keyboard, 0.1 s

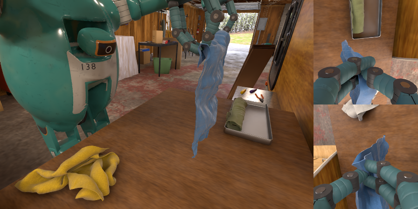R 87 27 344, 32 93 -20, -78 38 49, 0, tips 0 -6 145, 12 4 146, -12 2 146. L 211 11 564, 32 92 -21, 78 -39 -50, 0, tips 0 -2 143, 12 4 143, -12 -3 146. Base. Camera 1138, 1 41 91, 100 -3 0

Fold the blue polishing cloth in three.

-
